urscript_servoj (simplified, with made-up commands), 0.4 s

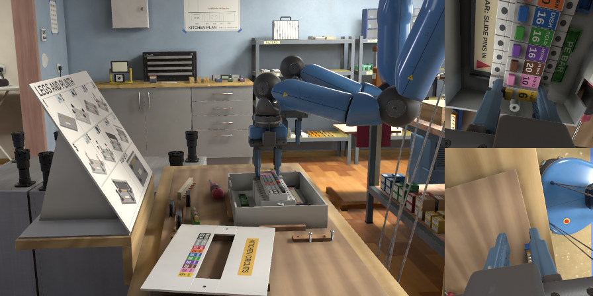R joints 2 -9 123 0 -113 92, 364 -226 116, 0 0 -100, -100 7 0, 29. L joints -27 13 90 0 -103 117, 472 19 80, 0 -1 -100, 100 0 0, 41. Torso joints 806. Base. Camera 645 1301 414, -4 -98 -20, -100 5 -1
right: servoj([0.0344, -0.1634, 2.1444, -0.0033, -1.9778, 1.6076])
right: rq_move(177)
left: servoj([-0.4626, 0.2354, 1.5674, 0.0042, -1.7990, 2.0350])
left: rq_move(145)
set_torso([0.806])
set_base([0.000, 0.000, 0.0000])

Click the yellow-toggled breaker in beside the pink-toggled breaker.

right: servoj([0.0356, -0.1584, 2.1389, -0.0030, -1.9793, 1.6064])
left: servoj([-0.4632, 0.2328, 1.5200, 0.0049, -1.7517, 2.0289])
left: rq_move(172)
set_base([0.000, 0.000, 0.0003])
